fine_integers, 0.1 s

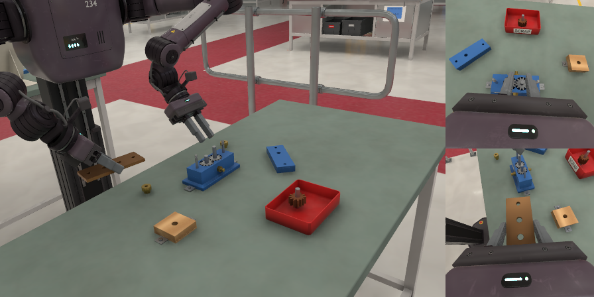R 425 -146 138, 7 68 -73, 99 -10 0, 58. L 466 125 127, 70 5 -71, 6 -100 -1, 25. Base. Camera 1230 -542 552, -66 63 -42, 71 70 -6
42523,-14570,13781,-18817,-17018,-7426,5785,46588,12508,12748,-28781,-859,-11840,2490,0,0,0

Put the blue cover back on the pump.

43176,-9955,14072,-18493,-17266,-7352,4779,47717,15903,13734,-29212,583,-11864,6377,9,3,0
